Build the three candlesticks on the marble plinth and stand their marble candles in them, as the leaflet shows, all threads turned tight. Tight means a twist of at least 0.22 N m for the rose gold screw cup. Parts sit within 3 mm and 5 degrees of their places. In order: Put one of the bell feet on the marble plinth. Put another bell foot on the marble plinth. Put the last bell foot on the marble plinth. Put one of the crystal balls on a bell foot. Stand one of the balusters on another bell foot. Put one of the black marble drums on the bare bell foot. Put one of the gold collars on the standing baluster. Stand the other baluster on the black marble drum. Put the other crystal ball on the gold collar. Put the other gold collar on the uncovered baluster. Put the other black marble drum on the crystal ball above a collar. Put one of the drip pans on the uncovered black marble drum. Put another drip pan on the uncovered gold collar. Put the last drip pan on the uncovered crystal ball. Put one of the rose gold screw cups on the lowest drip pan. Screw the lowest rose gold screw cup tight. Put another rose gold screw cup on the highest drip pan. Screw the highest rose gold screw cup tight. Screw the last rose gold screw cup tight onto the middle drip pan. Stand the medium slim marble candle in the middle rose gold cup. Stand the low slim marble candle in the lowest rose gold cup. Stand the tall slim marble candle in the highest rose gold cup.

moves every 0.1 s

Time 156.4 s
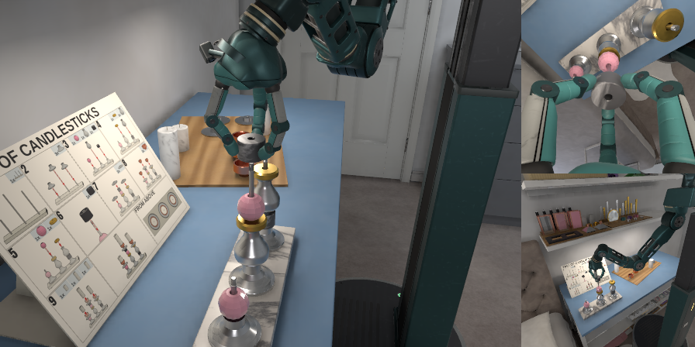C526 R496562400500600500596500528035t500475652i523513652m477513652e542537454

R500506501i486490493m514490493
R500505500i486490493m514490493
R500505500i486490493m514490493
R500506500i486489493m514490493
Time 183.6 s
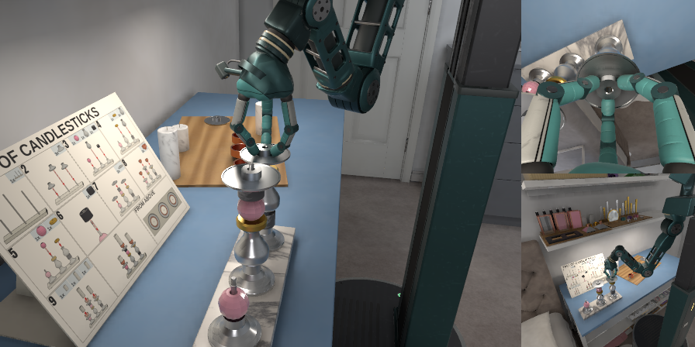C526 R502574429500600499590500544025t500479652i519511652m483510652e548561475

R500505500i483491491m516492492
R500506501i483491491m516492492
R500506501i483491491m516492492
R500505500i483491491m516492492
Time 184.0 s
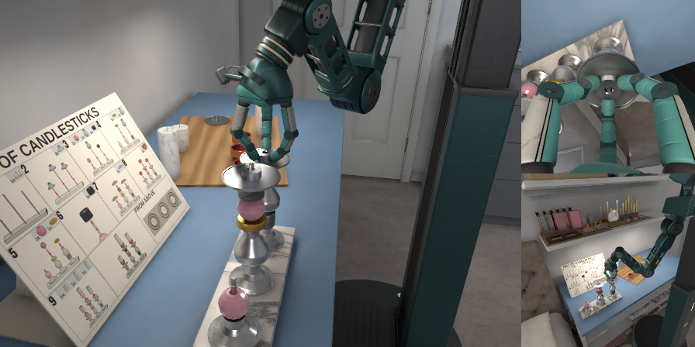C526 R502577429500600499590500544025t500479652i519511652m482510652e549562476

R500505500i483491491m516492492
R500506500i483492491m516492492
R500506500i483492491m516492492
R500506500i483492491m516492492
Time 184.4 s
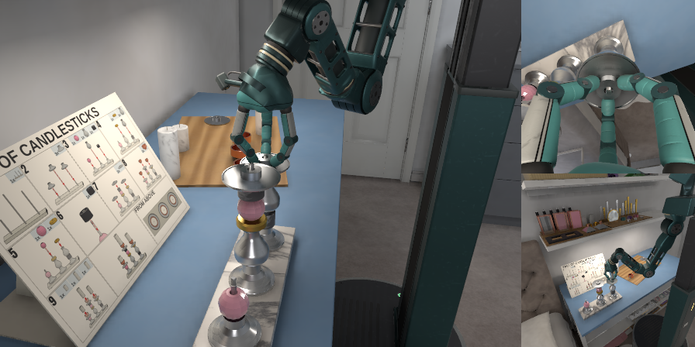C526 R502579429500600499590500544025t500479652i519511652m482510652e550562478

Ri483492491m516493492
Ri483492491m516493492
Ri483492491m516493492
R500500500i483492491m516493492
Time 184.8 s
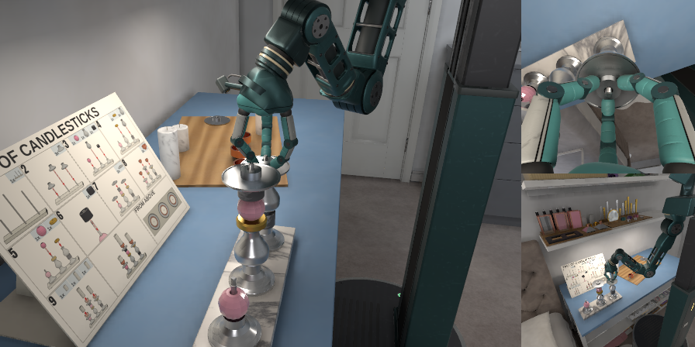C526 R502580429500600499590500544025t500479652i519511652m482510652e550563478

Rt500513494i484493493m515493493
Rt500506497i493497497m507497497
R500499500t500499500i500500501m499500500
R500498500i501500500
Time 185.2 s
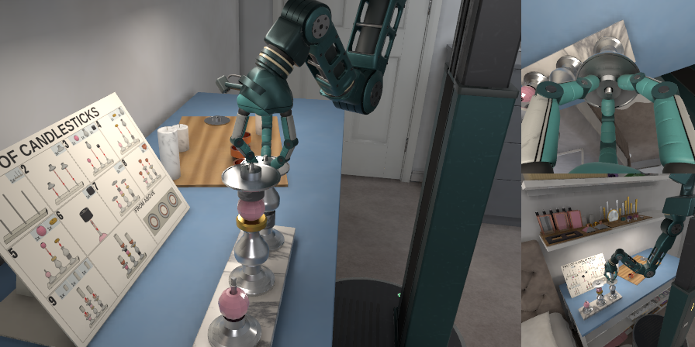C526 R502580429500600499590500544028t500478653i520512653m481511653e550563478

Rt500498500i501501500m499501500
R500490500t500498500i502501499m499501500
R499478501t500496499i503502499m497502499
R494473508500503500500t500493500i506504500m493504500
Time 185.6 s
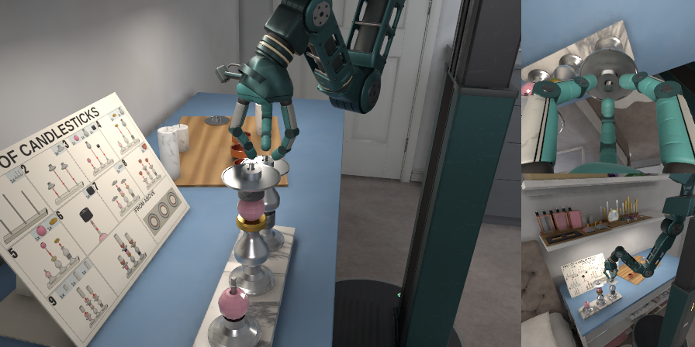C526 R501574429500600499590500544033t500475652i522513652m479512652e549562476

R488476518500506500500i505503500
R481481530500510501500
R476485539500514501500
R475489545500515501500
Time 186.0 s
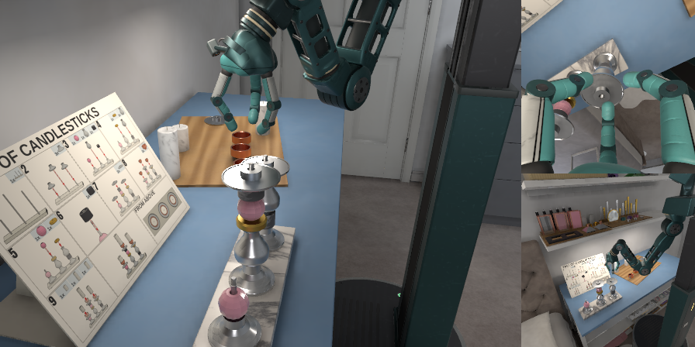C526 R493567443499600499596502529044t500470653i526515652m474515653e543560476

R476492547500515501500
R479495548500515501500
R482497548500515501500
R485499549500515500500
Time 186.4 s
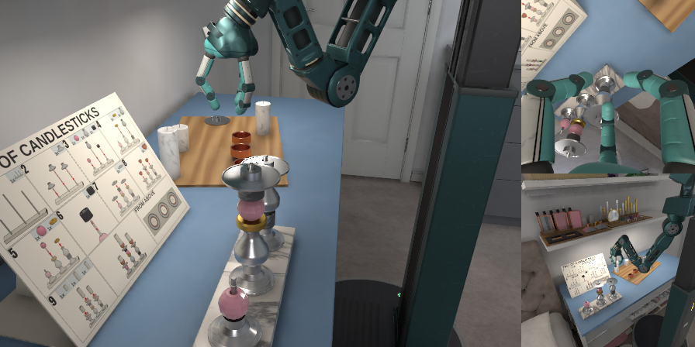C526 R484565463497600498600503507045t500470653i527515652m474515653e538560483

R487500551500516500500
R489500552501516501500
R490501552501515501500
R492501551501514501500
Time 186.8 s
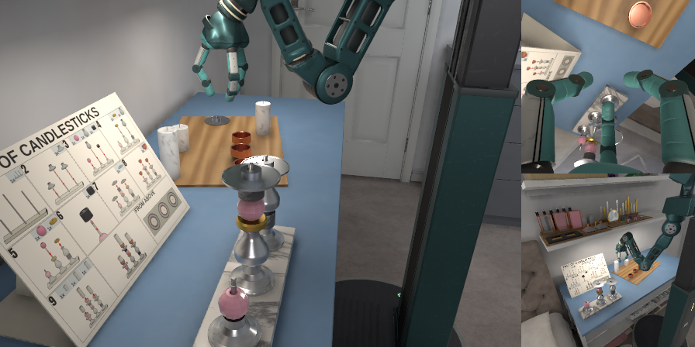C526 R480565485497600499599503485045t500470653i527515652m474515653e537561492

R494501549501514500500
R495501541501512500500
R496500531501509500500
R498500518500505500500
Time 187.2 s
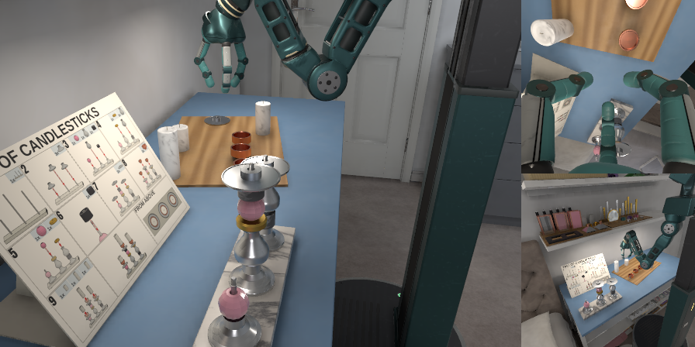C526 R478565501496600500595503469045t500470653i527515652m474515653e536561499

hold
hold
hold
R500500500
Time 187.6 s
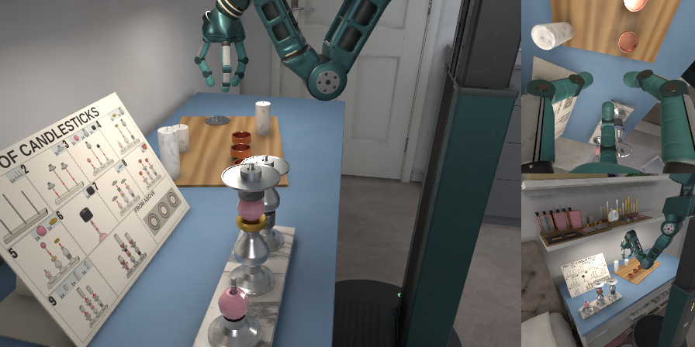C526 R478565501497600499595503469045t500470653i527515652m474515653e535561499

R500502501
R500507501e501507500
R500514500e500514499
R500519499e500520499
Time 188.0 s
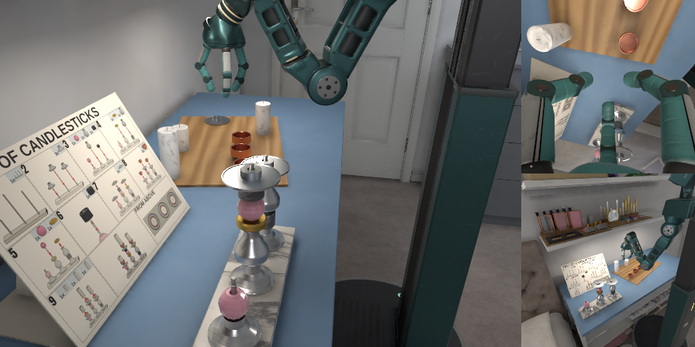C526 R478569501497600499595503469045t500470653i527515652m474515653e536564500

R500524500e503522500
R500526500e505523500
R500523500e503522500
R500519500e499520499
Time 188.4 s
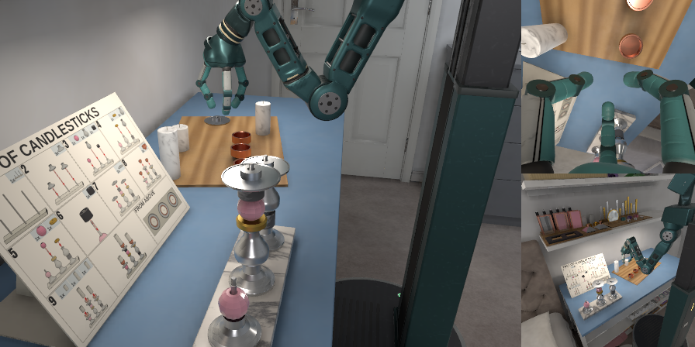C526 R478580501497600499595503469045t500470653i527515652m474515653e537573500

R500519500e499521499
R500520500e500521500
R500521500e501521500
R500520500e500521500
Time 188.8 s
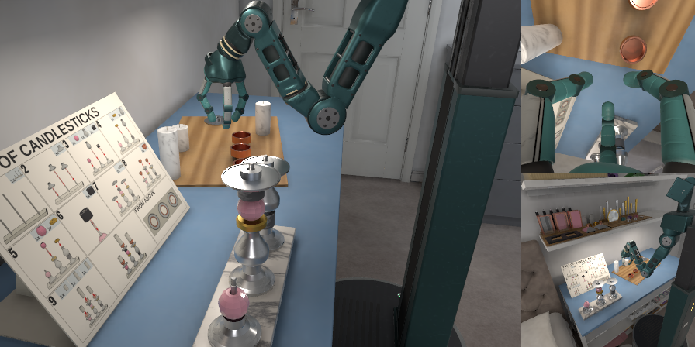C526 R478588501496600499595503469045t500470653i527515652m474515653e537582500

R500521500e500521500
R500520500e500521500
R500520500e500521500
R500520500e500521500
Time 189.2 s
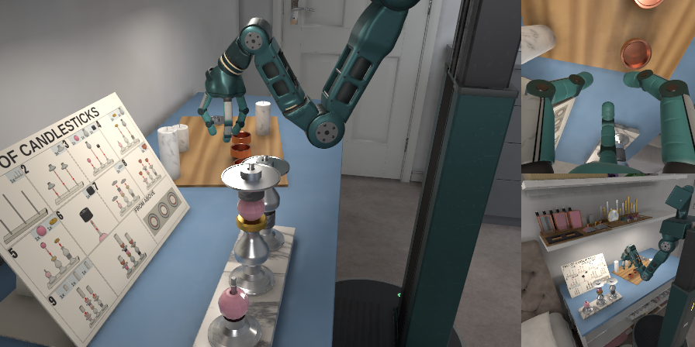C526 R478597501496600499595503469045t500470653i527515652m474515653e537591500

R500520500e500521500
R500519500e499520500
R500516500e497519499
R500511500e495515499
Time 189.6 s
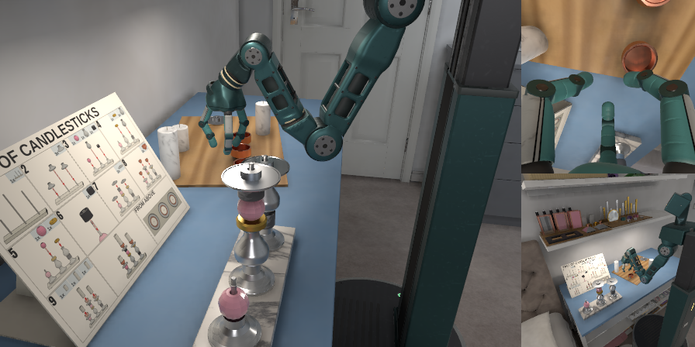C526 R478604501497600499595503469045t500470653i527515652m474515653e536599499

Re496508499
hold
hold
hold
